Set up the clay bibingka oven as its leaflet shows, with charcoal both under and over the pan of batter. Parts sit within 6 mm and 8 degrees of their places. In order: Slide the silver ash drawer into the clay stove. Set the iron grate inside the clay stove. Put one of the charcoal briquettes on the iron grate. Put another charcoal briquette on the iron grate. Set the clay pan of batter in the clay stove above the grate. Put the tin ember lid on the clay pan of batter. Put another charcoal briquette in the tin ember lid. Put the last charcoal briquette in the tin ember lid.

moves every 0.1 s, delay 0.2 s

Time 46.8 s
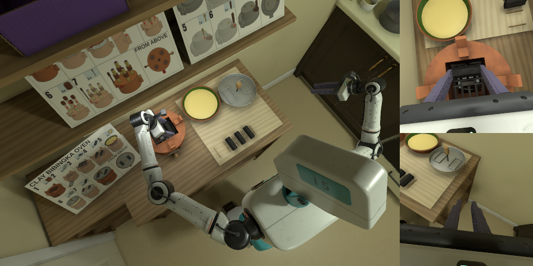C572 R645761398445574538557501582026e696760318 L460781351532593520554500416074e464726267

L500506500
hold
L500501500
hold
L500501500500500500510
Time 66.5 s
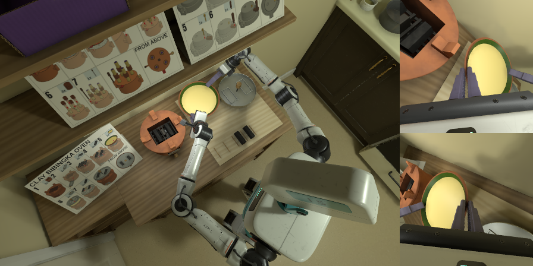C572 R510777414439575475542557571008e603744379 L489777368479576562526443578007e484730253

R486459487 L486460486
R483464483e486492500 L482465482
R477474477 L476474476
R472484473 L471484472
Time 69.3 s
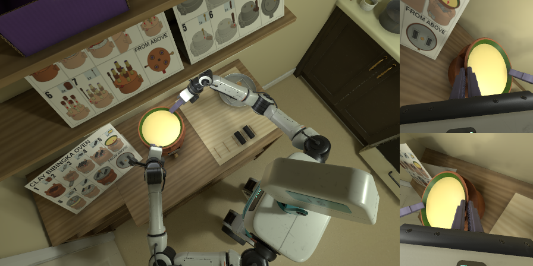C572 R465765369439575476542557571008e573744367 L444765323479575562526443578007e469728207

hold
R501499500500500500524 L500499500501500500535
hold
hold
L501499499
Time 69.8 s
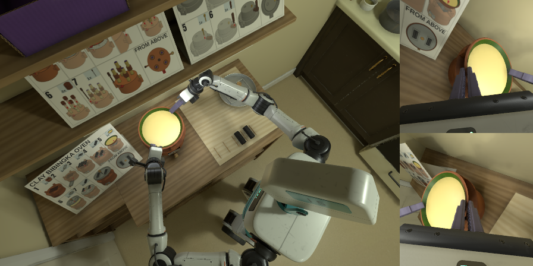C572 R465765369439575476542557571011e573744368 L444765323478575562527443578007e469728207

hold
hold
R500499500
R505493502 L501497497
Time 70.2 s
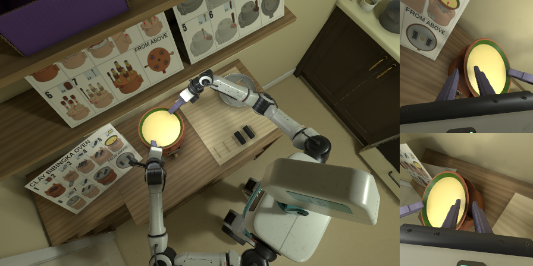C572 R465765369439575476542557571032e574744368 L444765322478575563527442577042e469729207

R512485504 L502491493
R523479508501501500500 L504484489
R532478512503503499500 L505481485499500500500
R540491517506505498500 L504483479497501501500
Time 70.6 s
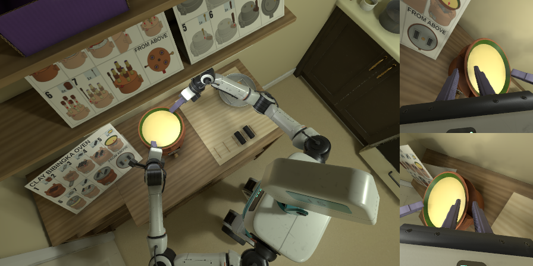C572 R469760370438575476542557571032e577743370 L445762320478575563526442577042e469727204

R545505520508507498500 L501487474494503503500
R547511521510509497500 L498496473491504504500
R547512521510509497500e543510507 L497503474490504505500
R547513521510509497500e543506505 L495507475490505505500
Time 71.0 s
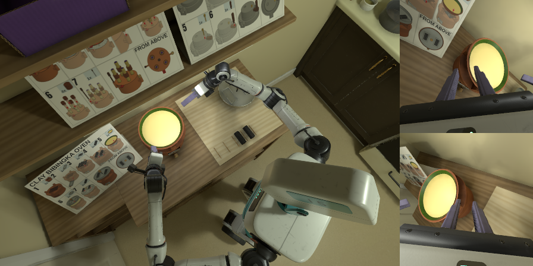C572 R487758379438578490550548572032e595745377 L446756310478578559530448580042e469723198

R548513521510509496500 L494506475490505506500
R549512522510509496500 L494505475490504506500
R548512521509509496500 L495506475491504506500
R548511521509509495500 L495506475491505507500
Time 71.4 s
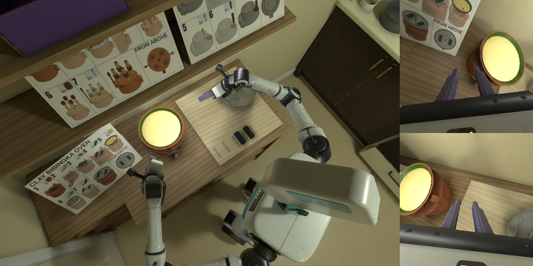C572 R506763387441580509560536571032e610747379 L444758300475583549539462584042e469721195

R548511521510509495500 L494505475491505507500
R549511521510509495500 L494504476491504507500
R549512521509509495500 L494505477492504507500
R548511520509509495500 L495504480493504507500
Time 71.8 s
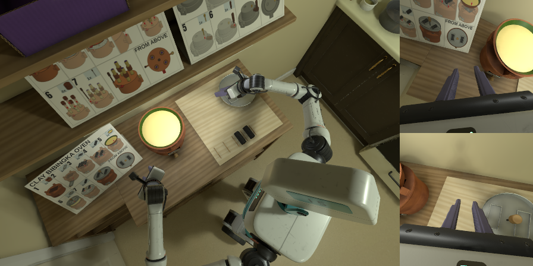C572 R530768398450580532573520565032e637739378 L441761288468587538549480585042e470720189

R545510519509508495500 L496504482494503506500
R538508516507507496500 L496503486495503505500
R531506512506506497500 L497503489496502504500
R523504509504504498500 L498502492498501503500
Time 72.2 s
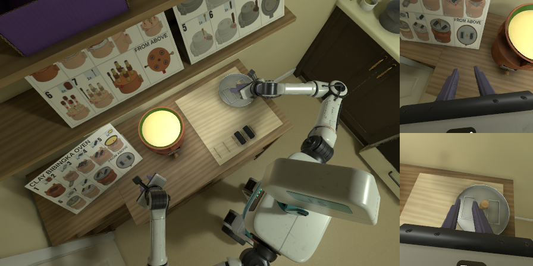C572 R550773407460577549582506557032e654720374 L439762279462587531555494583042e472719184

R515503506502502498500 L499501495498501501500
R507502503 L499500497
R502501501500501499500 L499500500500500500500e500496499
hold
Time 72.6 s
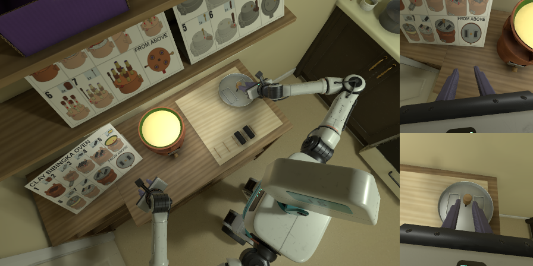C572 R559775411465576555585501553032e657710371 L439763276459587529557499582042e472719183

hold
R497506504501500500524
R495512509
R493517512
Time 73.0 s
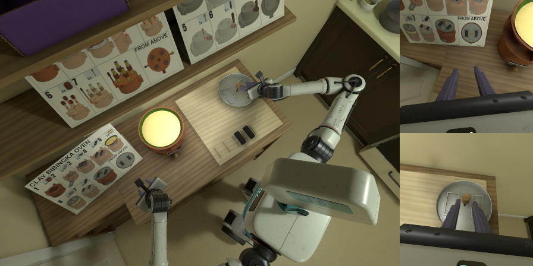C572 R559775411466576556585500552032e656712372 L438763276459587529557499582042e472718183

R492519513
R492520513
R492518512
R494513510
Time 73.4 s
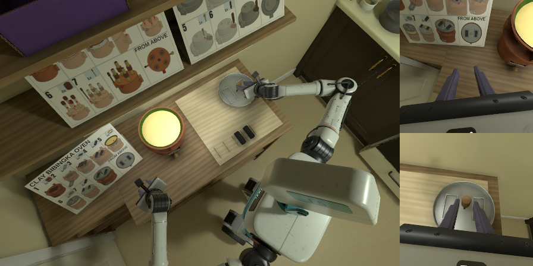C572 R556783416466575556585500552056e653724374 L438763276459587529557499582042e472718183

R496508507
R498504503
hold
R500500500
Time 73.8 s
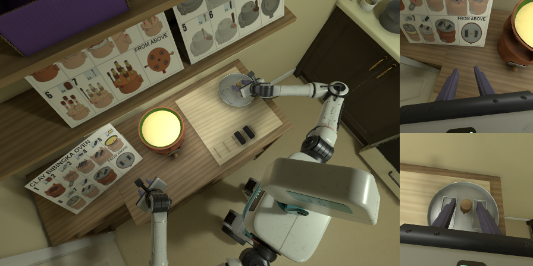C572 R553788420466575556585500552056e651730374 L438763276459587529557499582042e472718183

hold
R500500500500500500460
R500500500500500500460
R500500500500500500460
hold
R500500500500500500465
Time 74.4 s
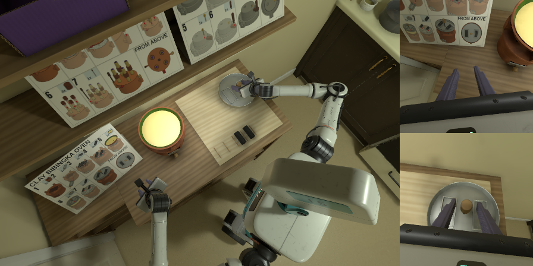C572 R553788420466575556585500552035e651730374 L438763276459587529557499582042e472718183

hold
R500498500
R499490498
R496480495
R488471485
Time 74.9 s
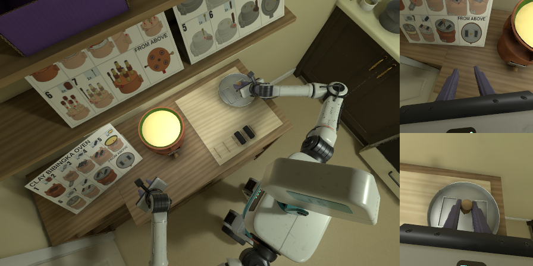C572 R553787420466576556585500552027e651730374 L438763276459587529557499582042e472718183

R481468472
R476469465
R473471463
R472472463
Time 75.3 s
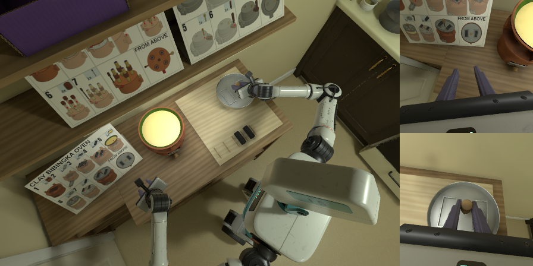C572 R548776411467576556585499552027e646734375 L438763276459587529557499582042e472718183

R471472463e448514508
R469472464e447498510
R468471466500500501500e447484510
R466472469e449476508
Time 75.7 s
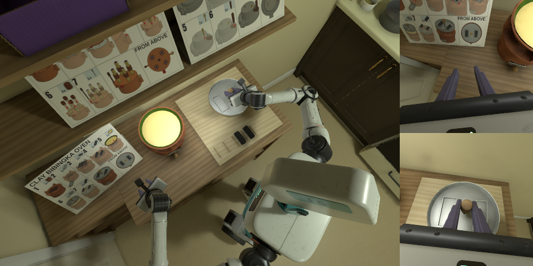C572 R536764395467576556586499552027e626745379 L438763276459587529557499582042e472718183

R463472472e450471504
R461472476e454467501
R459473479e457463497
R456476480e460462493
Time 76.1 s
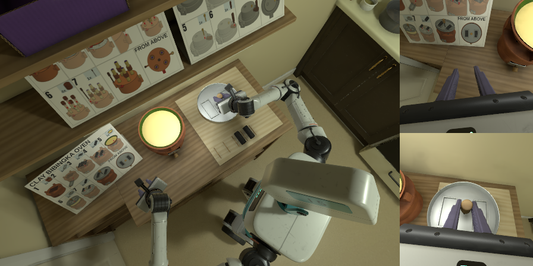C572 R518751380467576556586499551027e596731381 L438763276459587529557499582042e472718183

R455480479e460461488
R454485478501500501500e463463484
R453489478e465464480
R452493478e466464475
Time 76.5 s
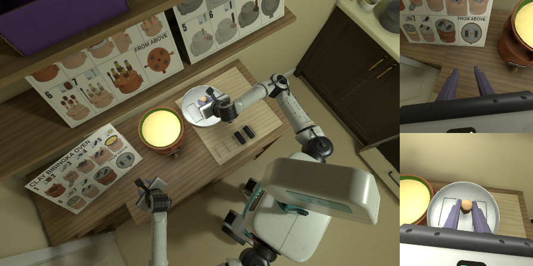C572 R498743371467576557586499551027e578714375 L438763276459587529557499582042e472718183

R452496478e466474472
R452497478e463489468
R452498477e464496465
R452499478e466498462
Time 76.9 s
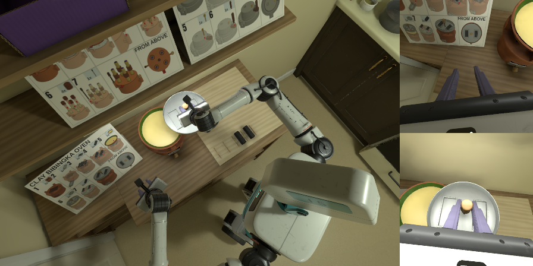C572 R477741361468576557586499551027e562703362 L438763276459586529557499582042e472718183

R455499479500500501500e468498458
R462500481
R469501485
R479503490
